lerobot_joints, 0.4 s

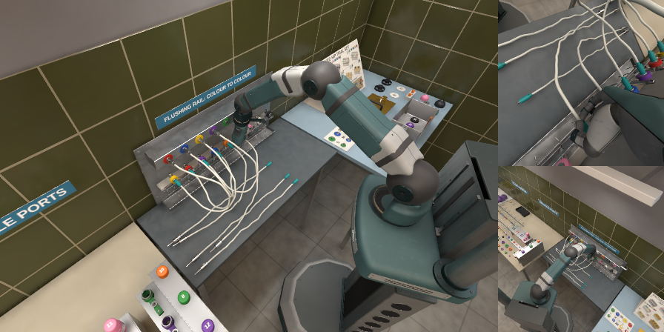R joints 28 58 75 36 -100, 594 -326 152, -6 -64 -77, 35 70 -62, 0, tips 19 38 106, 19 54 108, 7 45 63. Torso joints 790. Base. Camera 335 516 983, 18 -63 -75, -96 -28 1
{"j1.pos": 28.2, "j2.pos": 58.4, "j3.pos": 74.8, "j4.pos": 36.1, "j5.pos": -99.9, "grip.pos": 0, "thumb_x.pos": 18.9, "thumb_y.pos": 38.4, "thumb_z.pos": 105.7, "index_x.pos": 19.3, "index_y.pos": 54.2, "index_z.pos": 107.7, "middle_x.pos": 6.6, "middle_y.pos": 44.8, "middle_z.pos": 62.6, "t1.pos": 789.8, "forward.pos": 0.0, "left.pos": 0.0, "turn_left.pos": 0.0}

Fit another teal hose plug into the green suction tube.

{"j1.pos": 28.2, "j2.pos": 57.0, "j3.pos": 77.7, "j4.pos": 34.5, "j5.pos": -99.9, "grip.pos": 0, "thumb_x.pos": 21.6, "thumb_y.pos": 62.5, "thumb_z.pos": 89.0, "index_x.pos": 24.0, "index_y.pos": 32.0, "index_z.pos": 90.0, "middle_x.pos": 6.6, "middle_y.pos": 44.7, "middle_z.pos": 62.7, "t1.pos": 789.8, "forward.pos": 0.5, "left.pos": 0.0, "turn_left.pos": 0.0}
